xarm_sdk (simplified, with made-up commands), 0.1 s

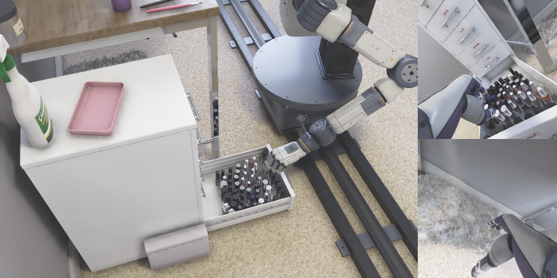R 610 -133 342, 0 0 -100, 100 0 0, 96, tips 15 -12 123, 21 106 124, 4 106 125, -13 107 122, -28 104 102. L 192 473 184, 33 15 -93, -89 -28 -36, 12, tips 15 -27 124, 15 -66 126, 6 -44 74, -10 -40 66, -21 -39 60. Base. Camera 397 1309 1376, 1 -64 -77, -100 2 -3
right.set_servo_cartesian([610.3, -133.5, 341.6, -180.0, 0.0, 90.0])
right.set_gripper_position(850)
right.move_thumb(15.0, -12.0, 123.1)
right.move_index(21.1, 105.6, 124.2)
right.move_middle(4.0, 106.3, 125.3)
right.move_ring(-12.5, 106.7, 121.6)
right.move_little(-28.1, 104.4, 102.2)
left.set_servo_cartesian([191.7, 472.6, 184.4, -159.0, 2.5, -71.6])
left.set_gripper_position(109)
left.move_thumb(14.8, -27.3, 124.0)
left.move_index(14.9, -65.8, 125.6)
left.move_middle(6.3, -43.5, 74.4)
left.move_ring(-9.9, -40.0, 65.9)
left.move_little(-20.9, -39.4, 59.7)
base.move(0.0, 0.0, 0.0)

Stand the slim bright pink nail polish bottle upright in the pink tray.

right.set_servo_cartesian([610.4, -133.4, 341.8, -180.0, 0.0, 90.0])
right.move_thumb(14.9, -12.0, 123.1)
left.set_servo_cartesian([208.4, 500.8, 184.9, -157.8, 5.0, -67.9])
left.set_gripper_position(115)
left.move_thumb(14.7, -27.2, 123.9)
left.move_index(14.5, -66.8, 125.8)
left.move_middle(6.3, -43.4, 74.3)
left.move_ring(-10.0, -40.0, 65.3)
left.move_little(-21.3, -39.4, 58.9)
